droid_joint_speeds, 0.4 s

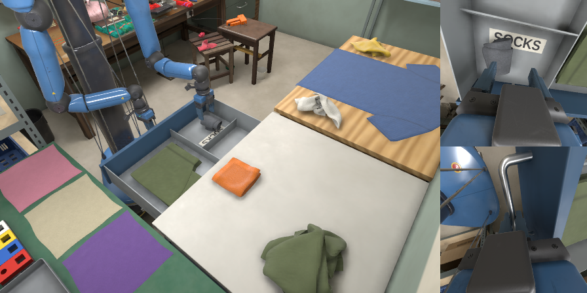R joints -60 -16 105 -13 -82 -28, 264 -2 55, 25 -1 -97, 97 -3 25, 12. L joints -1 1 103 0 -100 -1, 460 207 128, 7 0 -100, -4 -100 0, 70. Torso joints 660. Base. Camera 1222 -615 1047, -44 53 -72, 79 61 -3

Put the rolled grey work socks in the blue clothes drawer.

[0.01, 0.00, -0.01, -0.02, 0.02, -0.01, 1.00, 0.00, 0.00, 0.01, 0.00, -0.02, 0.00, 0.25, 0.000, -0.005, 0.000, 0.000]
